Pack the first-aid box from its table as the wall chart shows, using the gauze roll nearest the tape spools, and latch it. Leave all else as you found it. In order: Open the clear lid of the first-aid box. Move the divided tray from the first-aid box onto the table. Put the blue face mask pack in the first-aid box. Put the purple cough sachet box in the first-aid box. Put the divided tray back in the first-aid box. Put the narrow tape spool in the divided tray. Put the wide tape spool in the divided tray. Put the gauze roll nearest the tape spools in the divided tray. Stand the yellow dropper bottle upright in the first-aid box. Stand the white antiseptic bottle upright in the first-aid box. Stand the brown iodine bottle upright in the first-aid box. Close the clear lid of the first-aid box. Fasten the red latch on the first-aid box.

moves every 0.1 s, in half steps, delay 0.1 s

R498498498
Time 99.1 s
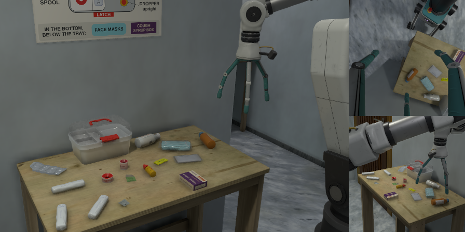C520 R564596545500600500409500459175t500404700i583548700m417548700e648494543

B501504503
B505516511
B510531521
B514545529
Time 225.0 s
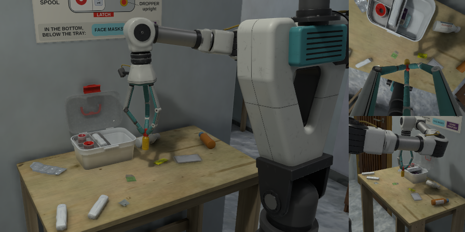C520 R480606505507600495586497551009t500491699i511506699m490505700e556544538

R430460558500420500500m511496496
R434472558500422500500
R443494551500432498500
R454514540500444500500t500506498i489496496m512495495
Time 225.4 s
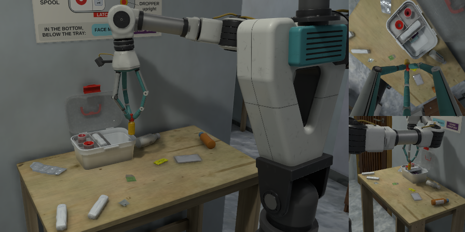C520 R468600515509600498554497584008t500492699i511506699m491505700e547537534

R469528525500464500500t500507498i488495496m514494495
R483530512502480502500t500508497i486494495m515493494
R494522501t500509497m516493494
hold
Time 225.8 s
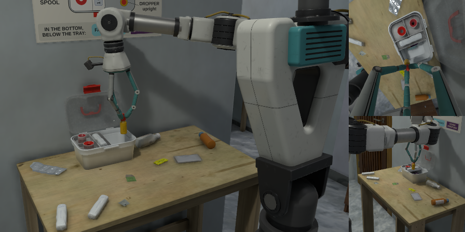C520 R463604520509600499535497594008t500492699i511506699m491505699e544538532

Ri485494494
Rt500508497
R500498498
R500502498
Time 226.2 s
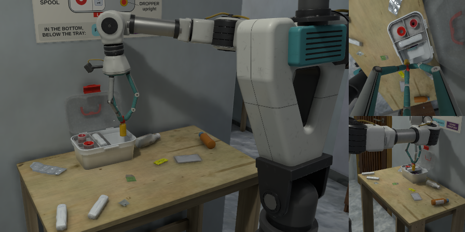C520 R463605520509600500534497594008t500492698i511506699m491506699e545538532

R500510498504500500500
R500524498506498501500
R500546496506498503500
R500564496
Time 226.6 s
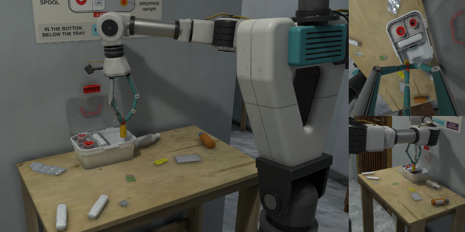C520 R463607520509600502534495594007t500492698i511506699m491506699e545539532

R500576498502500500500
R500574498
R498562496
R500546496
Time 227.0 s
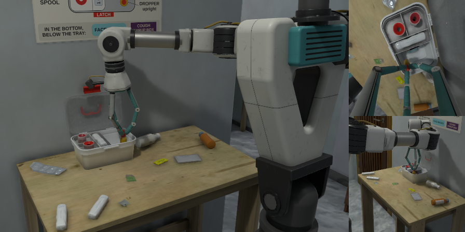C520 R463620520508600503534494594008t500492698i511506699m491506699e545546531

R500532498
R500520498
R500510498
hold
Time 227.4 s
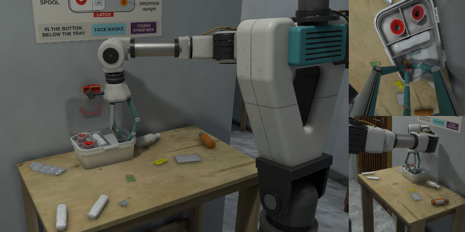C520 R463626520508600503534494594008t500492698i511506699m491506699e545548531

hold
Rt500507498i485495495
Ri486495495m514494494
R500498498500502500500t500503499i494498498m507497498
